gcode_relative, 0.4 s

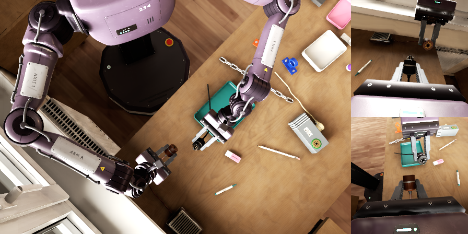R 527 -59 159, -25 69 -68, 95 32 -2, 31. L 538 51 147, 28 -77 -57, -92 -38 7, 31. Base. Camera 570 -60 1338, -12 6 -99, 39 92 0

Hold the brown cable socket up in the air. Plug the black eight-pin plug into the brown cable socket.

T1 G91 G1 X15.7 Y23.7 Z13.4 A4.9 B3.2 C-4.4 S0.0
T2 G91 G1 X-17.5 Y25.2 Z8.8 A-5.1 B-2.9 C-6.9 S0.8
